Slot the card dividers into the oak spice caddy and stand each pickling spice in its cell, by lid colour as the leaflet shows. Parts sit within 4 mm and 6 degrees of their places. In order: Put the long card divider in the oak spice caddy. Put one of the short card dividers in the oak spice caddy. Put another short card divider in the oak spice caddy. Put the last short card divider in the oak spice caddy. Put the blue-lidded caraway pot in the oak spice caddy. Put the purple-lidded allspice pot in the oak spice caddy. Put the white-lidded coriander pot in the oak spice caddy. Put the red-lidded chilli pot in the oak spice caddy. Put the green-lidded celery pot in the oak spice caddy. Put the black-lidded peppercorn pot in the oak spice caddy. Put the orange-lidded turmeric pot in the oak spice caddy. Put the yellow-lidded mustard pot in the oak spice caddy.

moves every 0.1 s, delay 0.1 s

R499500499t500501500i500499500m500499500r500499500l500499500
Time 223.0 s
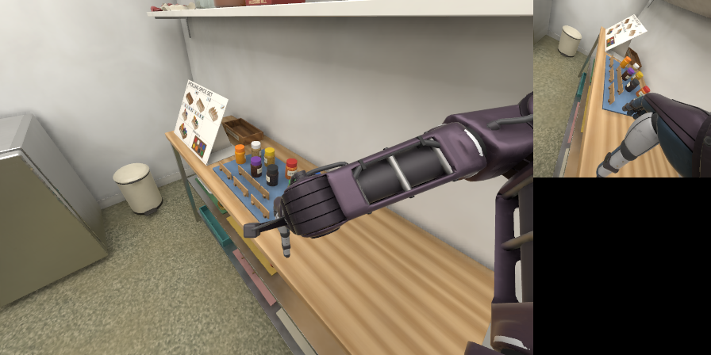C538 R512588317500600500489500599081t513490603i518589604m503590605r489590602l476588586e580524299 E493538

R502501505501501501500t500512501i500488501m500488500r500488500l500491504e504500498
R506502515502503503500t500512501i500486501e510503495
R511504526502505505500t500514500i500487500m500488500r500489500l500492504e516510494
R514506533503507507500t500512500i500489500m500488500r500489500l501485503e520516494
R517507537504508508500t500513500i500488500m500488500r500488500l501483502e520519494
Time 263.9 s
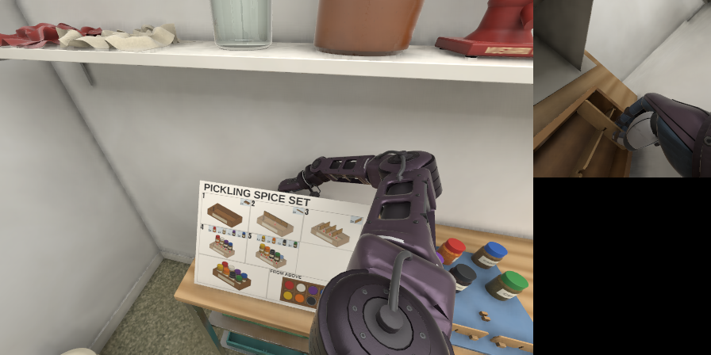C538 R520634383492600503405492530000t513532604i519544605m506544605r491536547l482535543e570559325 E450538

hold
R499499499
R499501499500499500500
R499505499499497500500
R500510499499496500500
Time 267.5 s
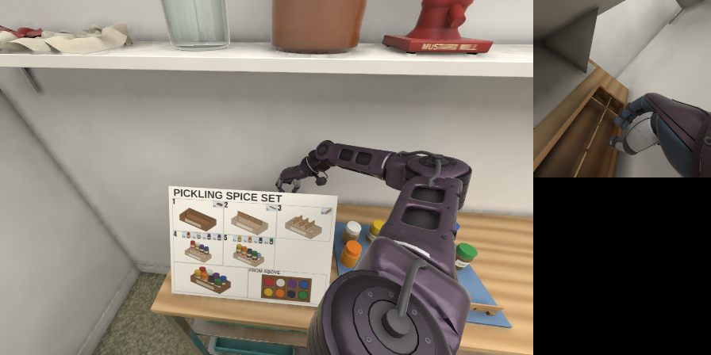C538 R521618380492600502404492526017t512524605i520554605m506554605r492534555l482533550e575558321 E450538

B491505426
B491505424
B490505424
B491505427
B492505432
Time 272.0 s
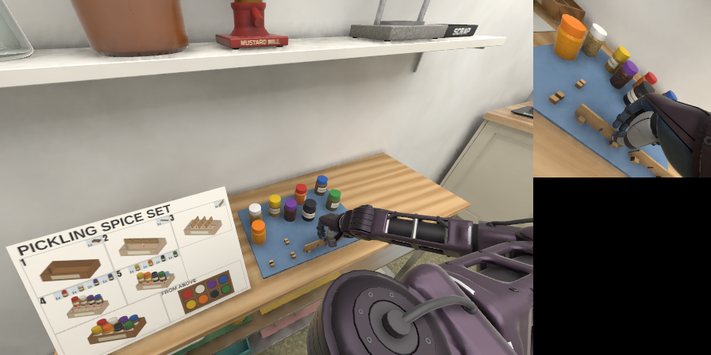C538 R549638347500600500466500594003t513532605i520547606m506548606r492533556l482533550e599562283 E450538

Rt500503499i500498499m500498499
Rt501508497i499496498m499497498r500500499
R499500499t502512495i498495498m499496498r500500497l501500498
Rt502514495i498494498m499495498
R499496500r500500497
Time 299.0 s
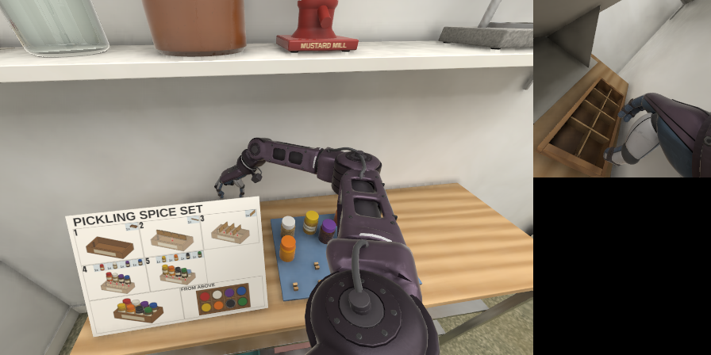C538 R477616376496600502400496506052t513507604i520571605m505572605r492534555l482533550e550565335 E450538

R555497499499511500500
R555498500499512500500
R555498500499512499500
R555499500499512499500
R554499500500511499500
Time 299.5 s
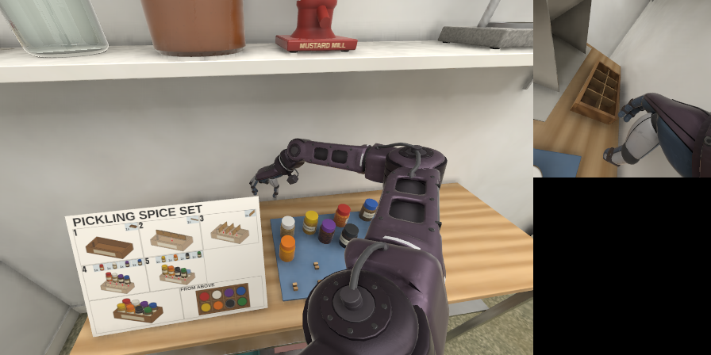C538 R505615376497600501404497527052t513507604i520571605m505572605r492534555l482533550e570556325 E450538

R555499500500512499500e526486477
R555498500499512499500
R555498500499512500500
R555499500499511499500
R554499500500511499500
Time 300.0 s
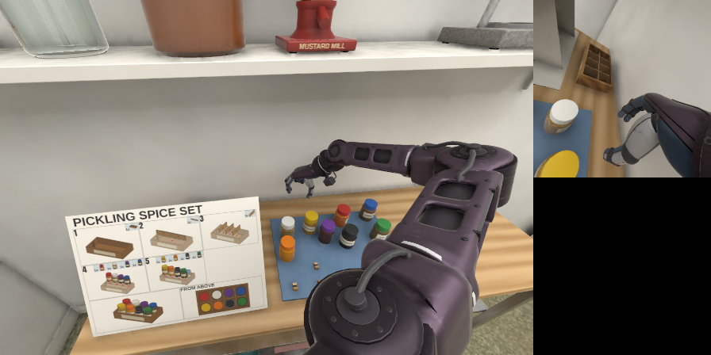C538 R533615376498600501411497546052t513507604i520571605m505572605r492534555l482533550e583549313 E450538

R555499500500512499500
R555498500500512499500
R555498500499512499500
R554499500499512499500
R554499500500512499500
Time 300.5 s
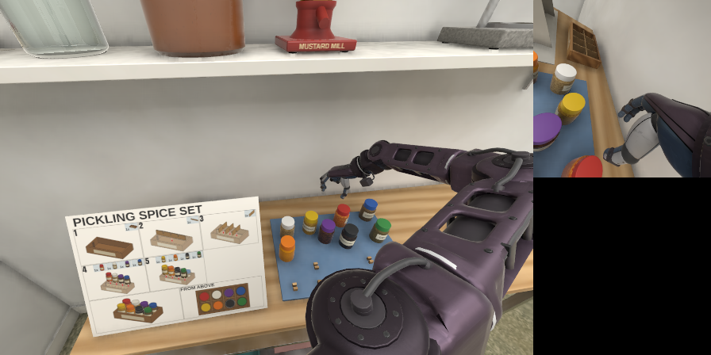C538 R562614377499600501423499564052t513507604i520571605m505572605r492534555l482533550e590546303 E450538

R554499500500511499500
R554500500500511499500
R552503501499511499500
R548507501499510499500e500519503
R530514501500506499500
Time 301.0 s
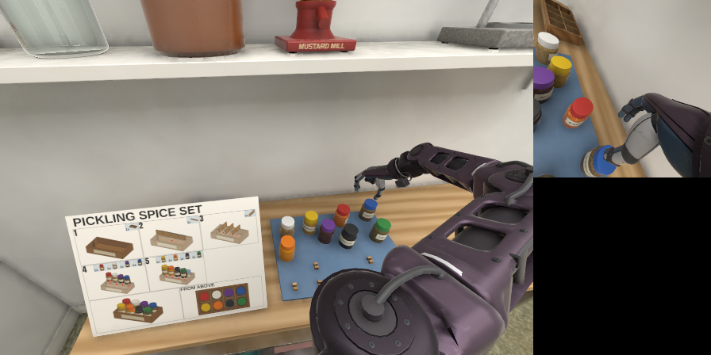C538 R590615377500600500437500578052t513507604i520571605m505572605r492534555l482533550e593550299 E450538

R512520500500503499500
R501515500
hold
hold
hold
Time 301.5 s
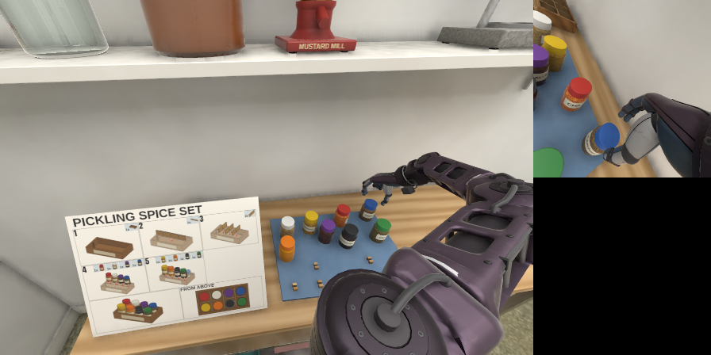C538 R596621377500600500440500580052t513507604i520571605m505572605r492534555l482533550e593556300 E450538

hold
R499508499t500506500i500495500m500495500
R498516499
R498518499t500506500i500495500m500495500e498518503
R498516499t500505500i500495500m500495500e498518502
R499510499i500495500m500495500e498513502
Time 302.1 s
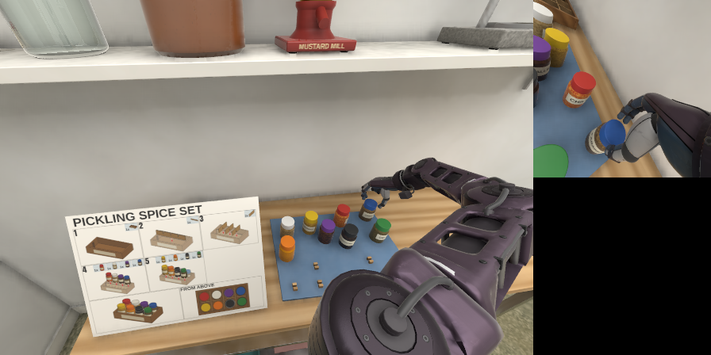C538 R596626377500600500440500580042t513512604i520566605m505567605r492534555l482533550e592560300 E450538

Rt500504500i501500500m500495500
Ri500499500m500499500
Rt501511499i499495500m500496499r500500498l500500498
Rt501517497i499491499m500493498
R498494499t501517496i499491498m500492497r500500497l501500498
R498485499t501518496i499489498m500489497l501500498
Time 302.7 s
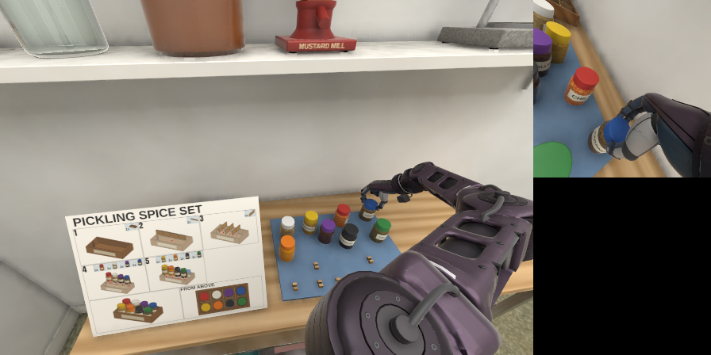C538 R596629377500600500440500580036t513515605i520564606m505564605r492534554l482533549e592563301 E450538

R499472500r500500498
R499459499m500490498r500500498l500500498
R494452499500499500500t501519496r500500498l500500498
R485452500500497500500
R472462501500493500500r500500498l500500498
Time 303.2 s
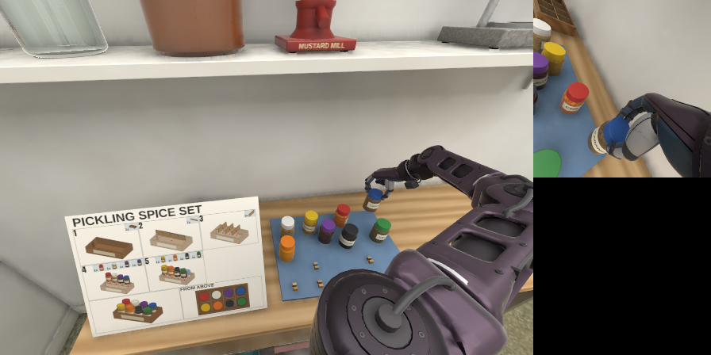C538 R595614377500600500440500580035t513515604i520563605m505563605r492533551l482533546e594555297 E450538

R457477502500488500500
R446490502500485500500
R442497502500484501500t502519496r499501499l500501499
R441499502500484501500
R442499502500484500500
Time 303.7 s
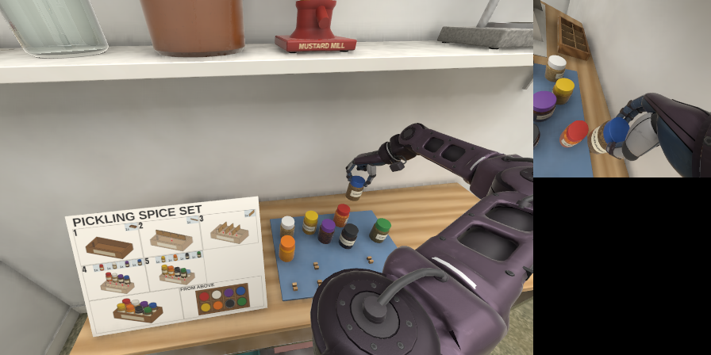C538 R574603378501600500425500566035t513515605i520563605m505563605r492534548l482533544e593549299 E450538

R441499502500484500500
R441499502500485501500r500501499l500501499
R441499501500486501500
R441499501500487500500
R442499501500489500500
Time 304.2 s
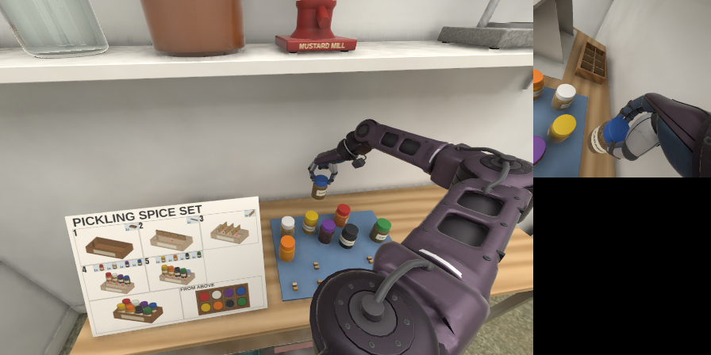C538 R545603379500600500410500544035t513515605i520563605m505563605r492535547l482535543e587550309 E450538

R442499500500490500500
R442498500500492500500
R443497499500494500500
R442497499
R442498498500500501500
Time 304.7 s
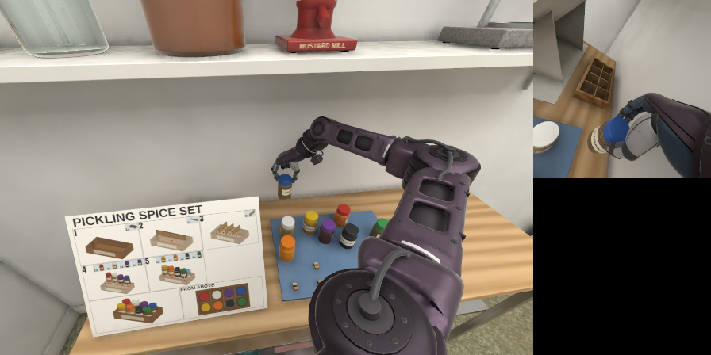C538 R516603380501600500404501529035t513515605i520563605m505563605r492535547l482535543e576554321 E450538

R442498497500502501500
R442496497501504500500
R443497497501505500500
R445499497501506500500
R456506497
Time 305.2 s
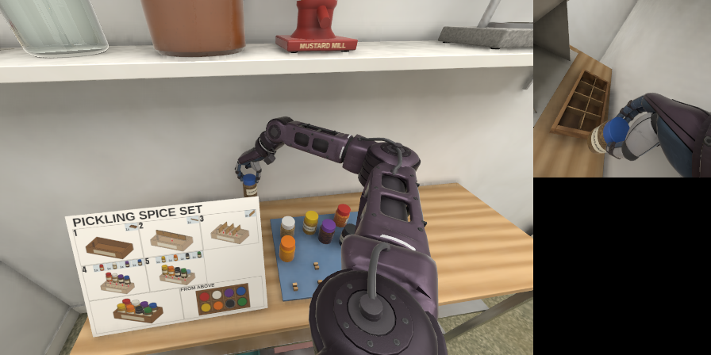C538 R487602379501600500405501532035t513515605i520563605m505563605r492535547l482535543e560558331 E450538

R475515497500502501500
R492517498500501501500
hold
R501502499
hold
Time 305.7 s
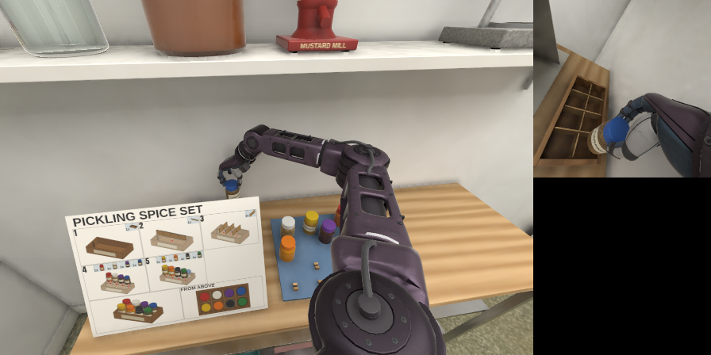C538 R475607379500600500407500536035t513515605i520563605m505563605r492535547l482535543e552561335 E450538

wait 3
R500498498
hold
R500498498
hold
hold
R500509498501500499500
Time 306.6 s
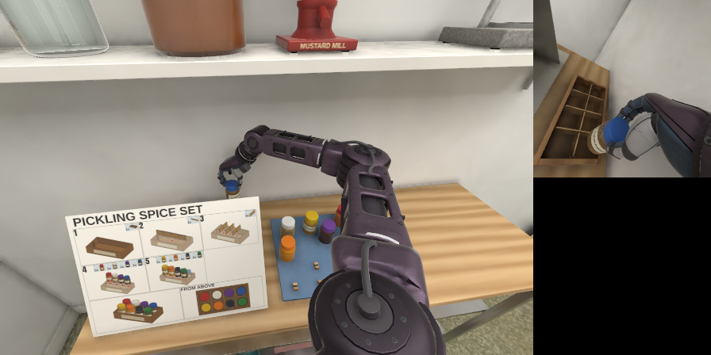C538 R475607378500600500407500536035t513515605i520563605m505563605r492535547l482535543e552561335 E450538

R500519498
R500525499
R500522499
R500513498
R499504498
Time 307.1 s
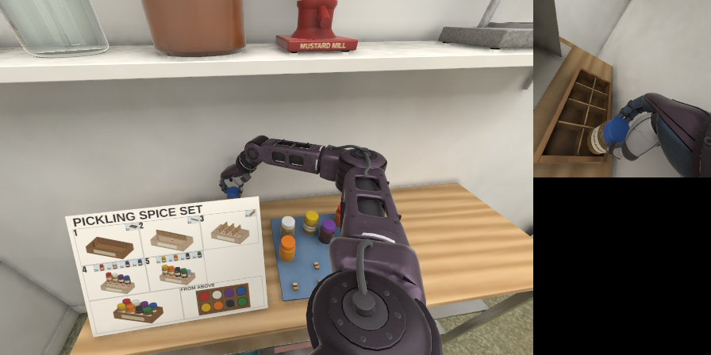C538 R475616378501600500407501536035t513515605i520563605m505563605r492535547l482535543e552563335 E450538

hold
R500499499
hold
R500501499
R499505499
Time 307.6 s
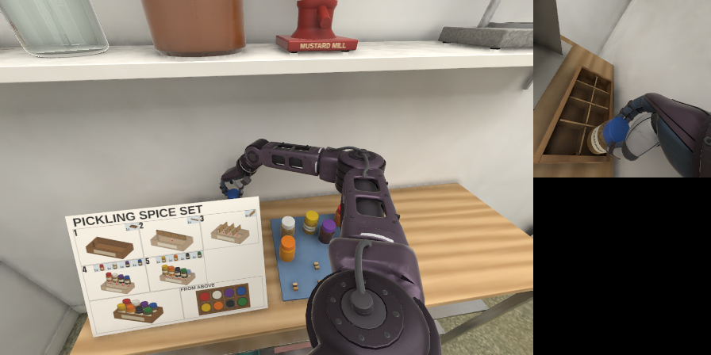C538 R475617378501600501407501536035t513515605i520563605m505563605r492535547l482535543e552564335 E450538

R499510498
R499512498500501500500
R499514499
R500517499
R500517499
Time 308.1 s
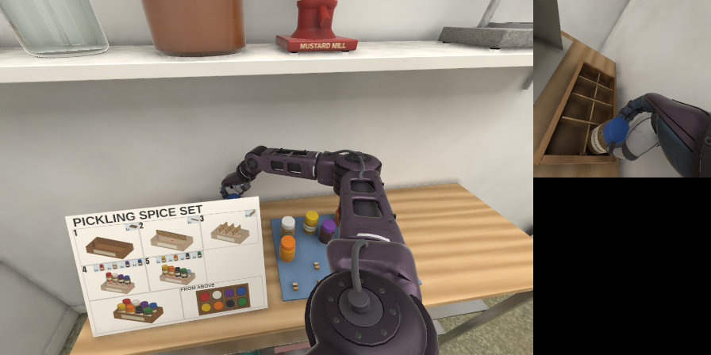C538 R475624378501600500407501537035t513515605i520563605m505563605r492535547l482535543e551566335 E450538

R500514499t500519495r500501500
R500509498
hold
hold
hold
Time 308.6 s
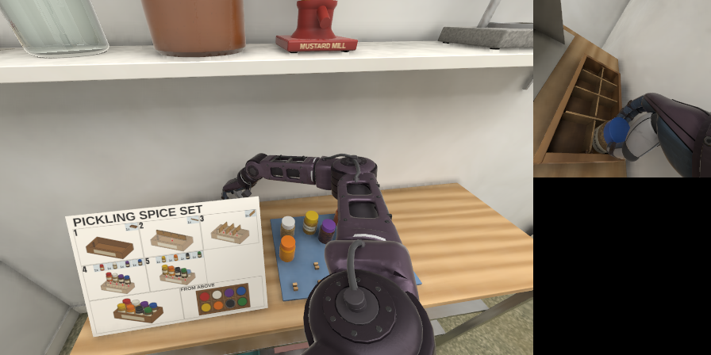C538 R475629378501600500407500537035t512515604i520563605m505563605r492536547l482535543e550568335 E450538

Rt501514497i499493498m500493498
Rt500505500i500497500m500498500
Rt500499500i500501500m500501500
Rt500497500i500503500m500503500
Rt500496500i500505500m500505500
R500497499t500492500i500508500m500508500r500500501l500499503
R499485499t500494500i500506500m500506500r500498505
R500472499t500497500i500503500m500503500r500499504l500498505
R507462497500503500500l500500503
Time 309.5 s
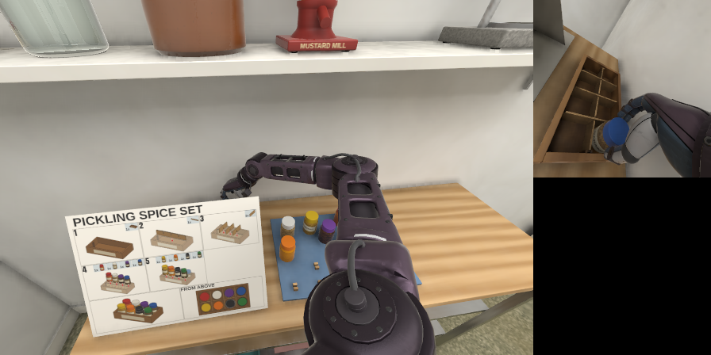C538 R475627378501600500407501537052t512507604i520571605m505572606r492535549l482534545e550567335 E450538

R516458495500507500500r500500502l500500502
R527459492500511500500l501500501
R537462489500515500500r500500502l500500501
R542465488500517500500r500500502l500500501
R543466487500518500500l500500501
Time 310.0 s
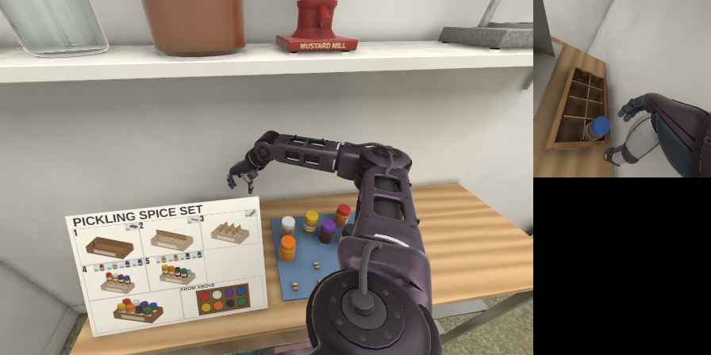C538 R485608376501600501414500550053t512507604i520572605m505572606r492534553l482533548e562559330 E450538

R544470487499518500500
R546476486499518500500r500500501e535488472
R547485485499519500500l501500501
R548493484500519500500r500499501
R548503484500519500500
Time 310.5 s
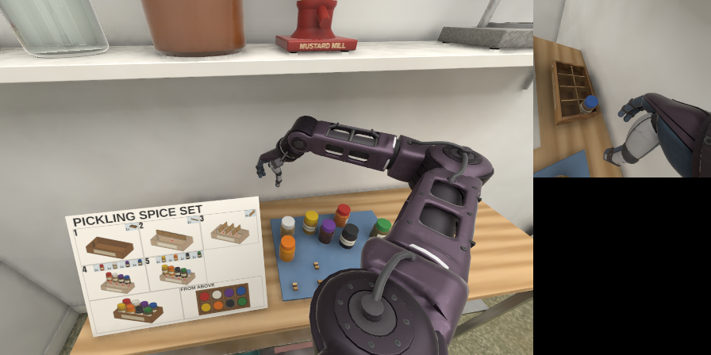C538 R508594369500600500434500575053t512507604i520572605m505572606r492534555l482533549e581551316 E450538

R548511484499519500500
R547519483499519500500e523494463
R545525483500518499500e520498465
R544529483500517499500
R543530483500517500500
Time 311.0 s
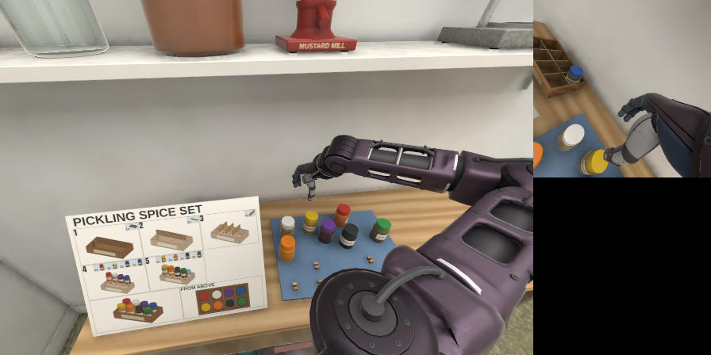C538 R533601361500600500463500593053t512507604i520572605m505572606r492533556l482533550e594547297 E450538

R541531484500516500500
R537532485500515500500
R523530490499509499500e504512489
R509526496499504499500
R501516500
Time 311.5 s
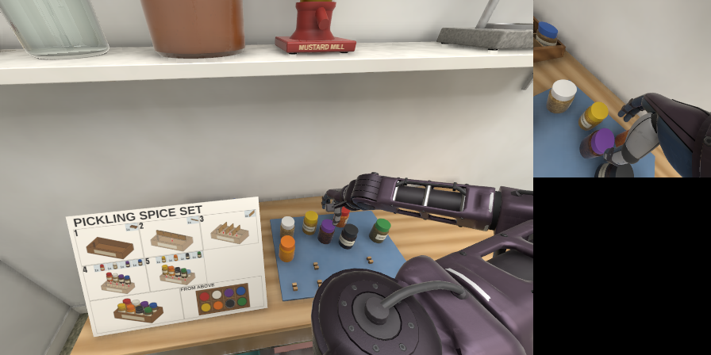C538 R552617354500600500487500599053t512507604i520572605m505572605r492533556l482533550e599549284 E450538

hold
R498501499
hold
hold
R499501500500504500500
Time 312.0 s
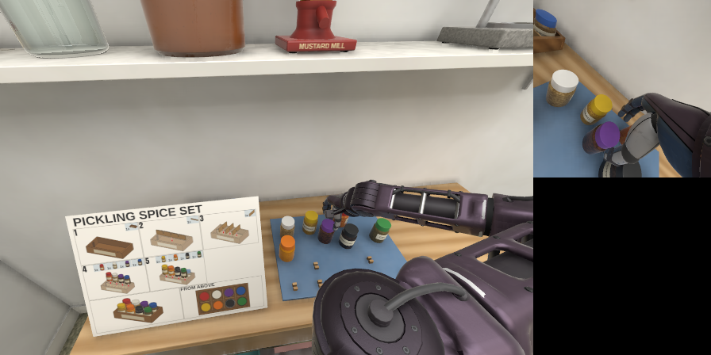C538 R553621353500600500488500599053t512507604i520572605m505572605r492533556l482533550e599551285 E450538

R499502500500508500500
R498502500500510500500
R498503500500511500500
R498504500500511499500
R498504500500510499500t500505500i500495500m500495500
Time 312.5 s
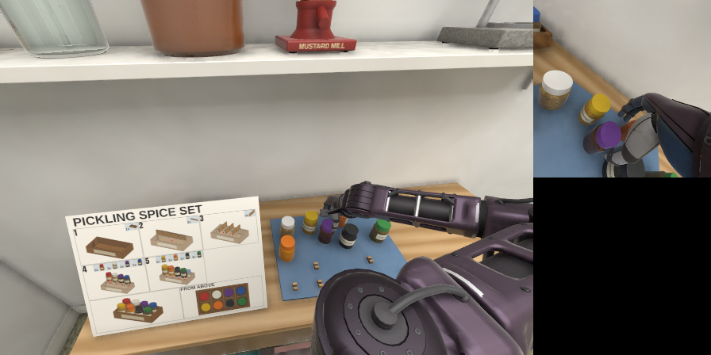C538 R553622353500600500501500600053t512507604i520572605m505572605r492533556l482533550e599554286 E450538

R498505499500508500500
R498507499501506500500t500505500i500495500m500495500
R499512499501504499500t500504500i500495500m500495500
R499515500t500504500i500495500m500494500
R499511500t500504500i500499500m500499500
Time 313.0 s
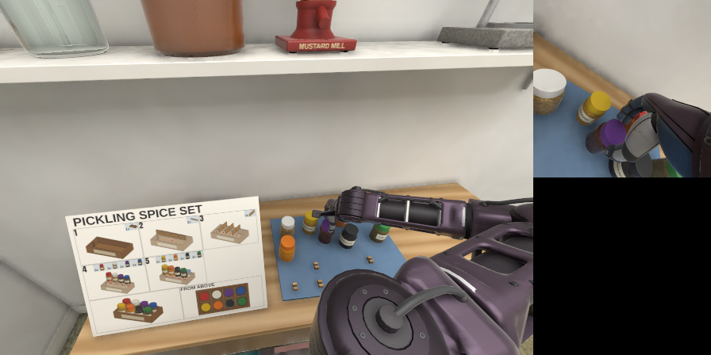C538 R552626353500600501514499599041t512512604i520566606m505566606r492533556l482533550e598557289 E450538

Rt501500500i500499500m500499500
R499501499t501507499i499496499m500496499r500500499l500500499
Rt501513498i499491499m500492498r500500498l500500498
Rt501518496i499490498m500490497r500500497
R499495500l500500498
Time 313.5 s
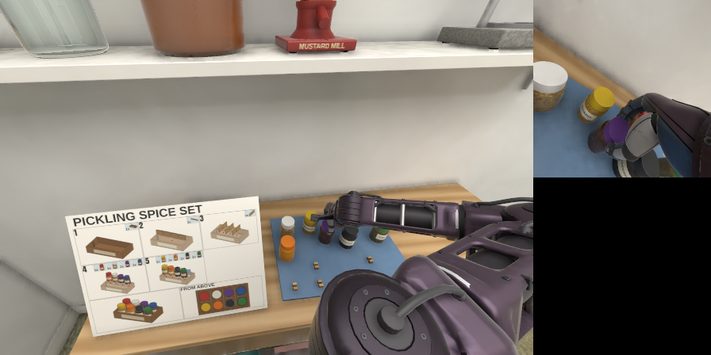C538 R552629353501600500515499599036t513515604i520564605m505564605r492533555l482533549e597558290 E450538

R499485500t501518496i499490498m500490497r500500498l500500498e503497494
R499472499r500500498e504494491
R499459499r500500498l501500498e504490490
R495453501500499500500r500500498
R487451504500496500500
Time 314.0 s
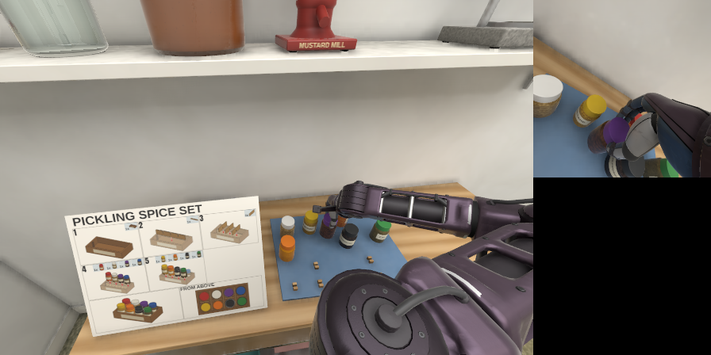C538 R553619353501600500515500599035t512515604i521563605m506563605r492533551l482533546e598555287 E450538

R475461508499491500500r500500498l500500498
R460474512499486500500e490499527
R450487516500483500500e483504538
R446493517500481500500e479503541
R445496516500481500500r500501499l500501499e478504540
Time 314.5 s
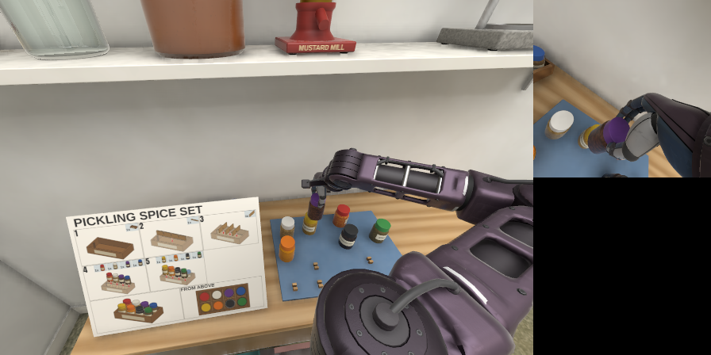C538 R538602358501600500497500600035t512515604i521563605m506563605r492533549l482533544e595553296 E450538

R445496515500481500500
R446497514501481500500
R446498513500481501500
R446499513500481501500r499501499l500501500
R446499512500481500500
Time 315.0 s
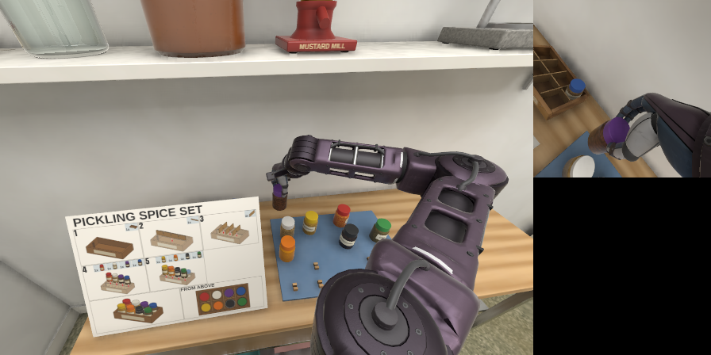C538 R511601366501600500464501593035t512515604i521563605m506563605r492534548l482534543e581554316 E450538

R445499512501481500500
R445499511501481501500
R445500510500481501500t502518496r500501500
R446499510500481500500
R446500511500481500500
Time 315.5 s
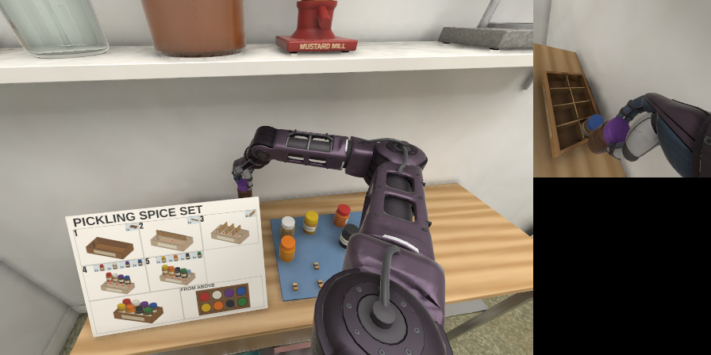C538 R483601372501600499435501576035t512515604i521563605m506563605r491535547l482535543e562556331 E450538

R447502511501482501500e454501517
R459509508501486501500
R478516504501492501500
R494517500
R501509499
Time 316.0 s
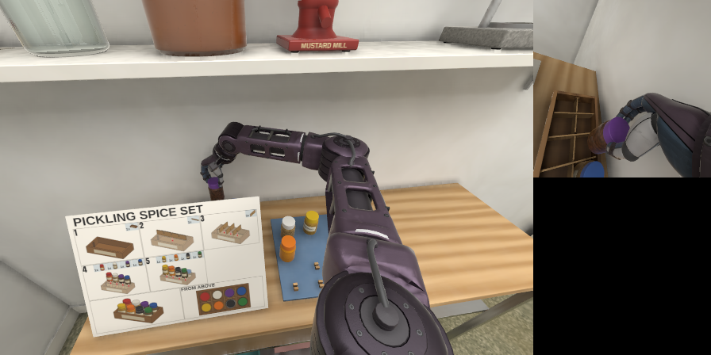C538 R461605377501600499417501555035t513515604i521563605m506563605r491536547l482535543e542558338 E450538

hold
hold
R500509499500500500500
R501519499499500500500
R501525498
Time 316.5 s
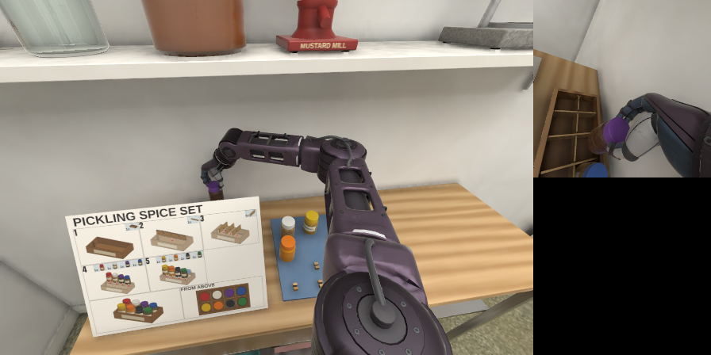C538 R461608377500600500417500555035t513515604i521563605m506563605r491536547l482535543e542559338 E450538

R500521498
R500513498
hold
hold
R500499499
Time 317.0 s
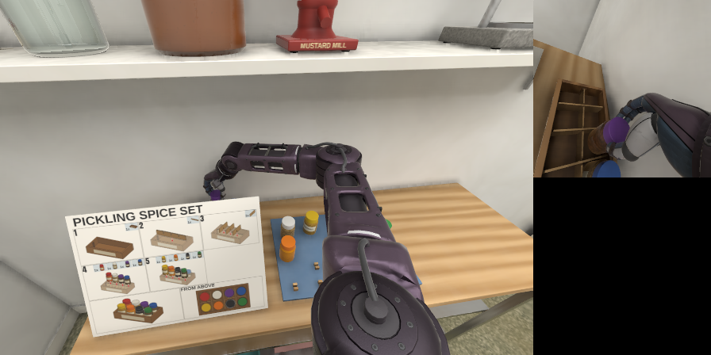C538 R461617377500600499417501555035t513515604i521563605m506563605r491536547l482535543e541562338 E450538

hold
R500501499
R500505499
R501510499501500500500
R501512498
R501515498
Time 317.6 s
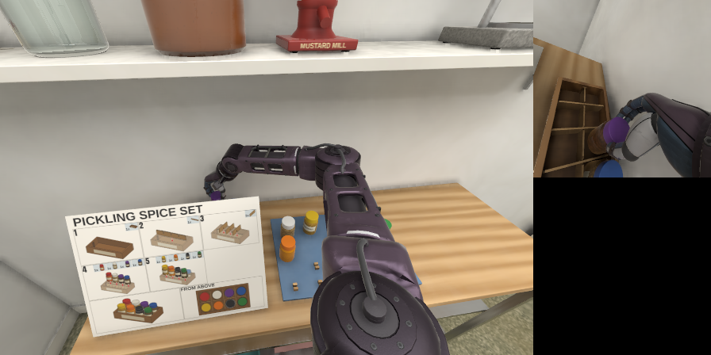C538 R461620377500600499417501555035t513515604i521563605m506563605r491536547l482535543e541563338 E450538

R500517499
R500517499
R499513499
R500509498
hold
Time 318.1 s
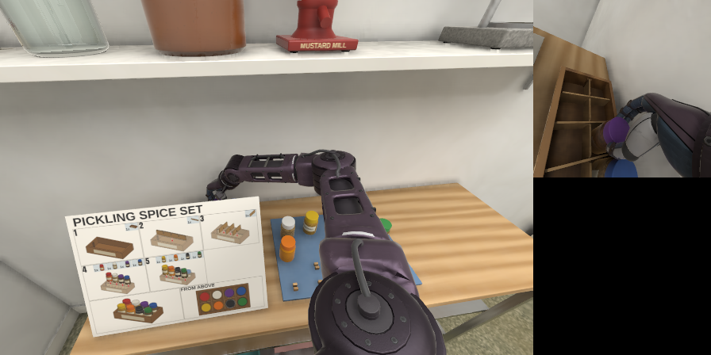C538 R462628377500600499417501555035t513515604i521563605m506563605r491536547l482535543e540566338 E450538

hold
R500500499t500514498i499493499m500493499
Rt500505500i500497500m500498500
R499499499t500499500i500501500m500501500
Rt500497500i500503500m500503500
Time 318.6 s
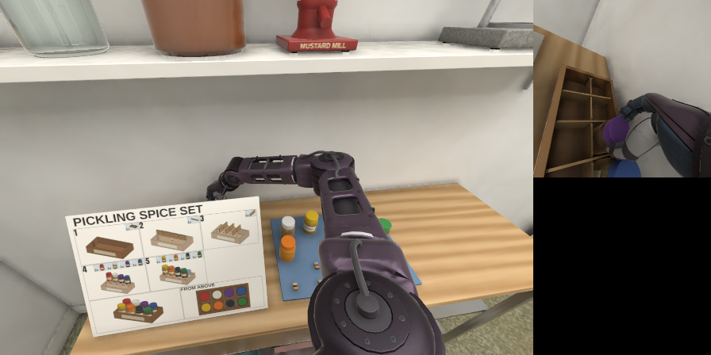C538 R461629377500600500417500555036t513514604i521563605m506563605r491536547l482535543e539567338 E450538

Rt500495500i500505500m500505500
R500497499t500493500i499508500m500507500r500500503l500498502
R500486499t500495500i499506500r500499503l500499502
R501473499r500499506l500498504
R507463497r500499504
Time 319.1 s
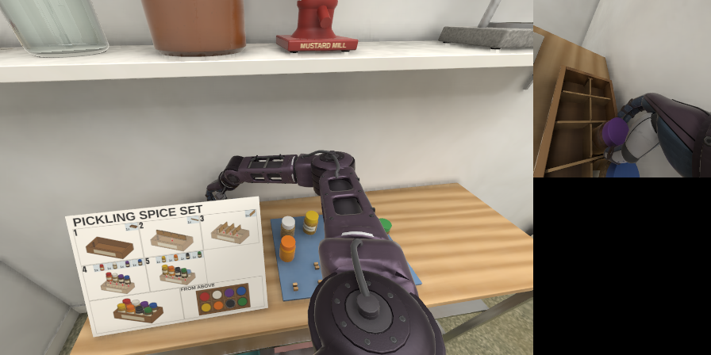C538 R461627377500600499417500555051t512507605i520571605m506571605r491535549l482534545e540566338 E450538

R515460495500501500500r500500503l500500502
R528462493500502500500r500500502l501500501
R538467490500503500500l501500501
R545470488500503500500l500500501
R547474487500504499500r500500501l500500501
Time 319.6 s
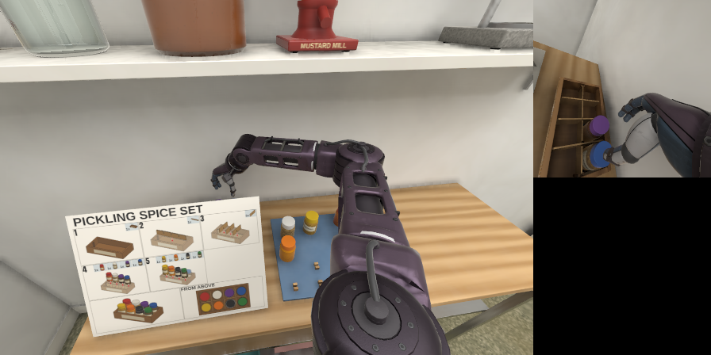C538 R472609375500600500418500557053t512507605i520572605m506572605r492534554l482533548e552559335 E450538

R549481486499505499500l500500501
R550489484499507500500
R550500481499509500500l500500501
R549511479500510500500e540495468
R546520479500511499500e536496467
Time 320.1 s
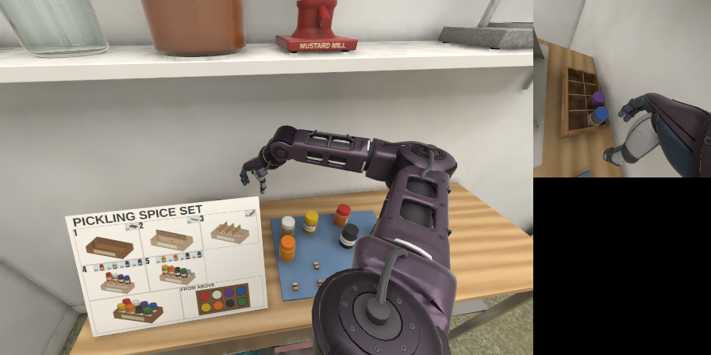C538 R496601368500600500425500566053t512506605i520572605m506572605r492534555l482533549e574554322 E450538

R543525480499511500500e530496468
R540529480499511500500e525495470
R536530482500510500500e519498474
R523528488500506499500
R509525494
